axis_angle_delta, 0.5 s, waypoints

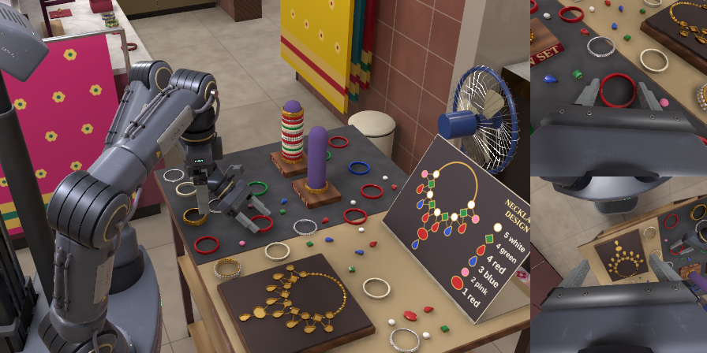R 309 11 402, 0 0 -100, 0 100 0, 110. L 452 355 27, 69 -43 -59, -52 -85 1, 69. Base. Camera 340 -945 1093, 8 82 -57, 99 -12 -2

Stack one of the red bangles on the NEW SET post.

right position: 0.0 0.0 0.0; rotation: 0.01 -1.00 -0.02 0.1
left position: 4.5 3.3 16.0; rotation: 0.64 -0.50 -0.58 0.1; gripper: 6.5
base: 0.0 0.0 0.0
